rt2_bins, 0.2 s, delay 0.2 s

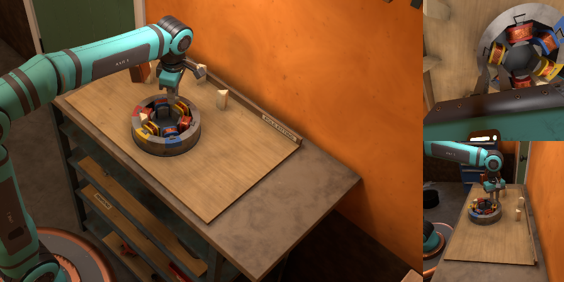R 595 163 88, -1 0 -100, -68 -73 1, 20. Camera 119 -855 1197, 34 56 -76, 88 -47 5

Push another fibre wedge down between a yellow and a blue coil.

0 128 128 128 128 128 128 153
